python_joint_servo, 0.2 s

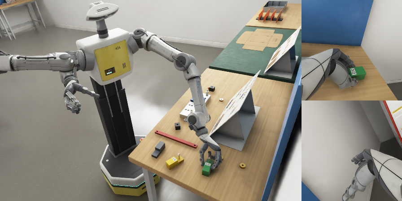R joints -53 114 68 144 -152 70 -11, 530 -325 434, 85 42 -31, 48 -86 17, 104, tips 9 -10 133, 25 112 135, 7 113 135, -11 113 131. L joints 81 24 -130 50 -7 -14 -157, 870 48 29, 31 -61 -73, -89 -46 0, 31, tips 15 -28 134, 26 -75 136, 7 -74 136, -11 -43 71. Torso joints 810. Base. Camera 1334 -508 935, -70 43 -57, 58 81 -11
right.servo_j([-0.922, 1.991, 1.190, 2.520, -2.651, 1.230, -0.198])
right.gripper.move(0.104)
right.move_thumb(0.009, -0.010, 0.133)
right.move_index(0.025, 0.112, 0.135)
right.move_middle(0.007, 0.113, 0.135)
right.move_ring(-0.011, 0.113, 0.131)
left.servo_j([1.411, 0.421, -2.271, 0.878, -0.130, -0.243, -2.736])
left.gripper.move(0.031)
left.move_thumb(0.015, -0.028, 0.134)
left.move_index(0.026, -0.075, 0.136)
left.move_middle(0.007, -0.074, 0.136)
left.move_ring(-0.011, -0.043, 0.071)
torso.move(0.810)
base.move(0.000, 0.000, 0.000)

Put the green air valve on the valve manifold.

left.servo_j([1.412, 0.421, -2.271, 0.879, -0.130, -0.244, -2.736])
left.gripper.move(0.028)
left.move_thumb(0.015, -0.027, 0.134)
left.move_index(0.026, -0.070, 0.136)
left.move_middle(0.007, -0.073, 0.135)
